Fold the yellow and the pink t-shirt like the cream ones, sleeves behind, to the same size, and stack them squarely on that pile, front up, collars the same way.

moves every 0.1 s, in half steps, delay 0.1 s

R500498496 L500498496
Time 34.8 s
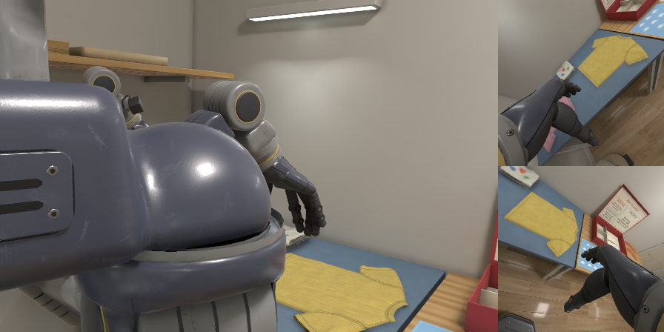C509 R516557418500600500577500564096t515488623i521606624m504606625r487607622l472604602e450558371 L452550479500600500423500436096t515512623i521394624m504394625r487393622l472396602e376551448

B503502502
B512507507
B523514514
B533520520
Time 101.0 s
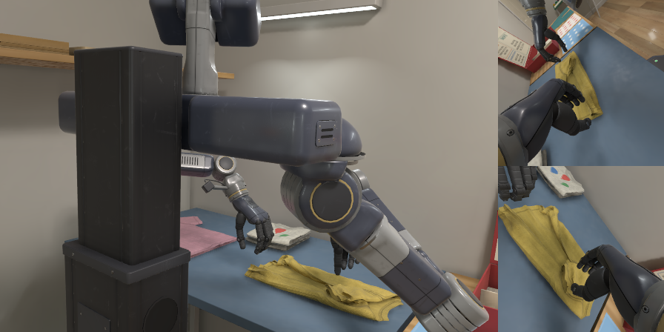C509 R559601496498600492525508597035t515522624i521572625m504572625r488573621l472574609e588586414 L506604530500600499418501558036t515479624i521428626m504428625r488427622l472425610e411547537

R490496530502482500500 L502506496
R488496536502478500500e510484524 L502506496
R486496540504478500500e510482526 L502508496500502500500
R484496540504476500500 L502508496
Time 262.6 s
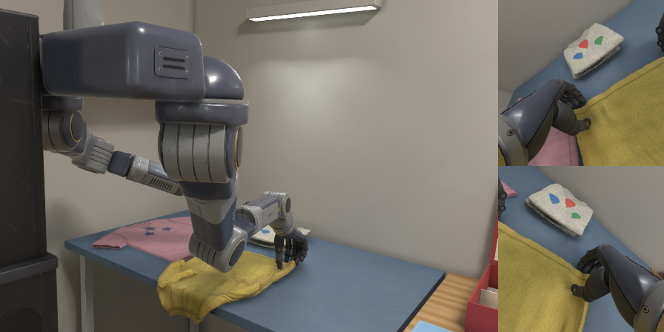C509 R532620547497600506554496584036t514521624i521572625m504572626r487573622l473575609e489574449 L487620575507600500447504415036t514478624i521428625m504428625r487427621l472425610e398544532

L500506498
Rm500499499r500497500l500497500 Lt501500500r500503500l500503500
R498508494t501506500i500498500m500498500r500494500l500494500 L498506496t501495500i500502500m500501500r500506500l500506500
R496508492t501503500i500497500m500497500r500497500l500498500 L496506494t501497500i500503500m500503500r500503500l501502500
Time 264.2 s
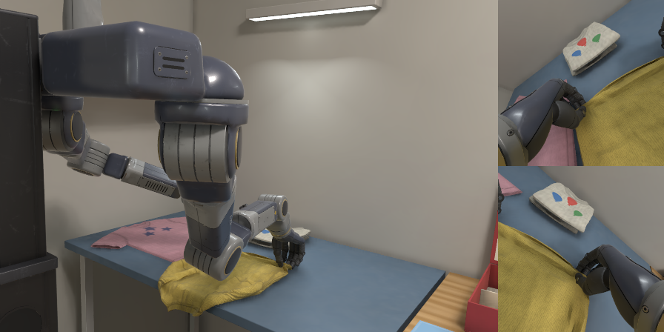C509 R529621544497600507553495584000t517545620i521560624m504559624r487556621l472558609e487577446 L485621572508600501447505415000t517453619i520439625m505441624r487442621l472440610e395546531

R496508490t502520490i499482494r500499500 L494508490t502482491i500518494m500507498r500502500l500502500
R496508490t502521489m500491497l500499500 L494508490t503481490i500519493
Ri500481493m501491497r500499500 Lt503480489m500508497r500502500l500502499
R498510494t503522488i500481492m501490497r500498500l500498500 L498508494i499520492m500509497
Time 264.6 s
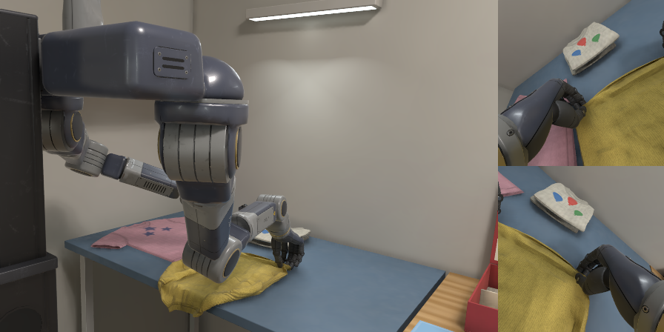C509 R529621543497600507554495584000t516545620i520560625m503558624r487555621l472557609e487578445 L485621571508600501447505415000t517453619i521439625m504442624r487444621l472442609e394546530

Rt503523488
Lr500501500l500501500
R498510494i501480493r500499500 Lr500501500
Ri502480492l500499500 L498508496t503479489i500521492
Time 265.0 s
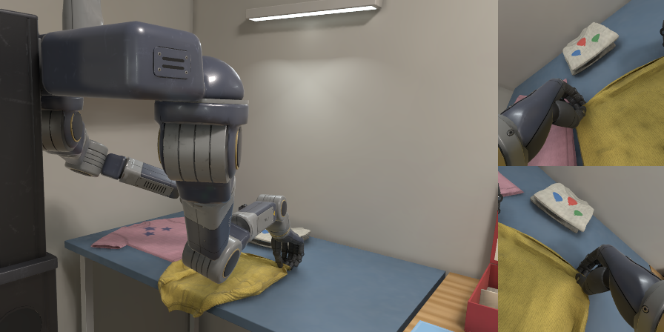C509 R529621543498600507554495584000t516545621i519560625m504558624r487554621l472556609e487577445 L485621571508600501447505415000t517453620i520439625m504442624r487446622l472444609e394546531

Rm501490496r500499500
R498510494t502524487i499480492r500499500l500499500 Lm501509497r500501500l500501500
Lt502478488r500502500
Rt501525487 Li496519492l500502500
Rm500490496r500499500 Lm500509496
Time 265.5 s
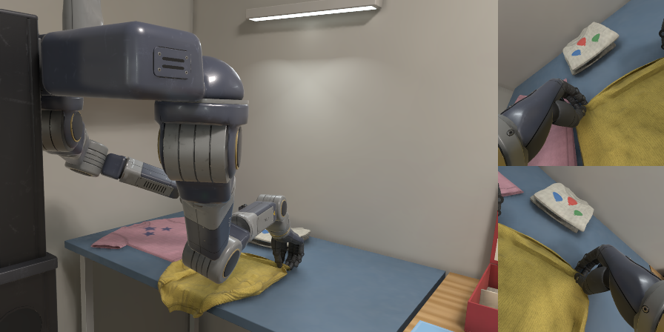C509 R529621543497600507553495584000t518545621i522559626m504557624r487553621l472555609e487578445 L485621571508600501447505415000t517452620i524442625m504443624r487448622l472445609e394546531

Ri498479492l500499500
R498506494i498479491 L498506496
R498494494t502526486m501489496r500499500 L498492496500500500500
R500476494500498500500l501499500 L498474496502500500500
R500454494506498498500i493481492r500499500 L498452496506500498500t503478488m501509496
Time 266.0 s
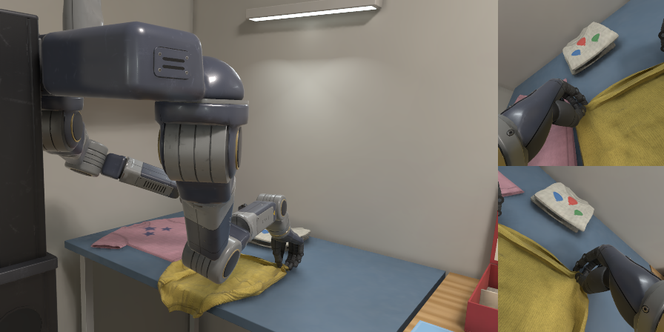C509 R529620542497600506553496585000t517546621i527557625m503556625r487552621l472554609e486578444 L484620570508600501447505415000t516452620i524442625m503443624r487448622l472446609e392545531

R500442492508500496500r500499500l500499500 L498440494508500496500e484474506
R500436490508500494500m501489495l500499500 L498436492508500494500i496520492
R502434490508500494500t505525486i500478491r500499500 L498434492508500494500m501510496r500501500
R500436488508500496500m502489495 L498434490508500494500t503478487l500501500
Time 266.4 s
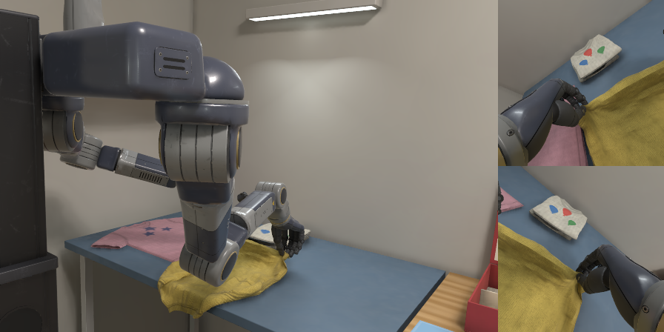C509 R529607541501599512553489584000t514546621i518559626m503556625r487550621l472553609e485579443 L484607570511599506447511416000t517452620i525443626m504443625r487448622l472446609e387540531

R498436486510500494500l500499500 L498436490510500496500t503477487e484476502
R498436484510500494500t504526486 L496438486510500494500m501510496r500501500e484476502
R498438480510500494500 L494438480510500494500e480480500
R494440476512500492500r500499500 L492440478510500494500i494518492r500501500l501501500e478484498
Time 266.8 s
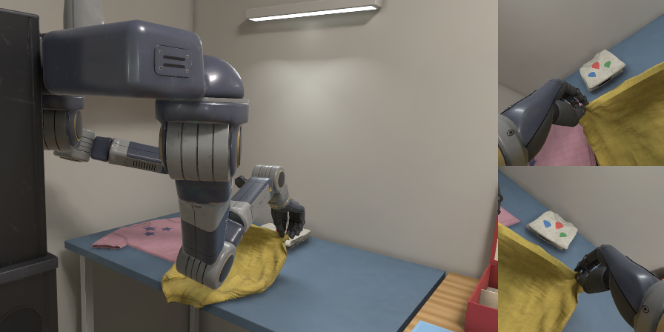C509 R529593539505598520552481583000t517546621i522558626m504555625r487550621l472552609e484580441 L483593567516598514448520417000t516451620i526444625m504444625r487449622l472447609e383536531

R490440472512500492500i497478490m500489494 L490440474512502492500t503477487m501511495
R488442466510502492500t503526485l500499500 L488442468512502492500r500501500
R486442464512502492500m501489495 L486442466512500492500t503477487i491515493l500501500
R486448464512500494500 L486446466512500492500e480490494
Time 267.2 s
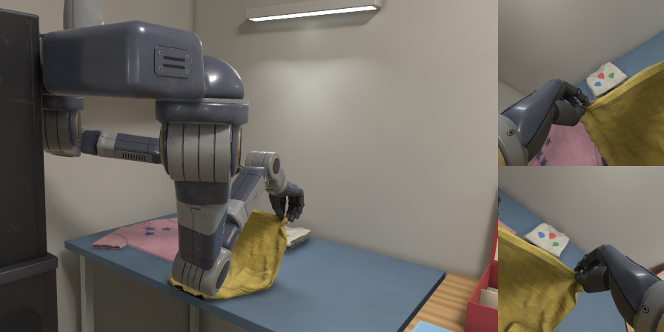C509 R526580533511595528551470581000t517546621i523558626m503553625r487549621l472551609e482583437 L481580562521595522449530420000t516450620i529447624m504444625r487450622l473448609e377534530

R488452466512500494500 L488452466512500494500e482488496
R490464472508500494500 L490462472510500496500i495518492e488496496
R492474478506500496500 L492474478506500496500e490500496
L496488488e494500498
